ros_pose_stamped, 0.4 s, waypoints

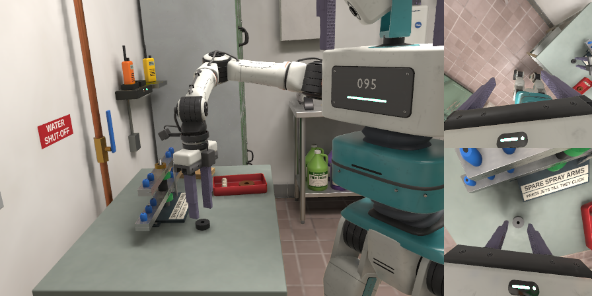R 431 -265 58, -1 0 -100, -86 -51 1, 54. L 381 206 455, 0 -1 -100, 29 -96 0, 128. Base. Camera 787 524 459, -46 -85 -27, -87 49 -6
right_pose: {position: {x: 0.4315, y: -0.2645, z: 0.0581}, orientation: {x: 0.869, y: -0.495, z: -0.001, w: 0.003}}
right_gripper: {position: 0.0537}
left_pose: {position: {x: 0.3814, y: 0.2058, z: 0.4555}, orientation: {x: 0.989, y: 0.148, z: -0.001, w: 0.003}}
left_gripper: {position: 0.1280}
base: {forward: 0.0000, left: 0.0000, turn_left: 0.000}

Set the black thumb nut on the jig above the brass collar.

right_pose: {position: {x: 0.4316, y: -0.2652, z: 0.0152}, orientation: {x: 0.869, y: -0.495, z: 0.001, w: 0.000}}
left_pose: {position: {x: 0.3814, y: 0.2056, z: 0.4555}, orientation: {x: 0.989, y: 0.148, z: -0.001, w: 0.003}}
